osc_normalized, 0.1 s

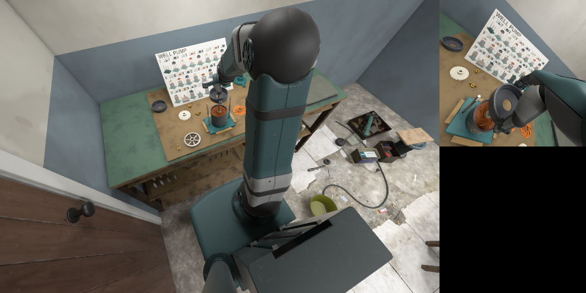R 568 -104 239, 0 0 -100, 97 -23 0, 86, tips 15 -3 125, 22 98 125, 4 98 125. Base. Head -24 60. Camera 1 145 797, 46 -21 -86, -41 -91 0

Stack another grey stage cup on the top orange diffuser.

[-0.009, -0.002, -0.034, 0.000, 0.000, 0.000, -0.48, 0.000, 0.000, 0.000, 0.000, 0.000, 0.000, 0.000, 0.000, 0.000, 0.000, 0.000, 0.000, 0.000, 0.000]
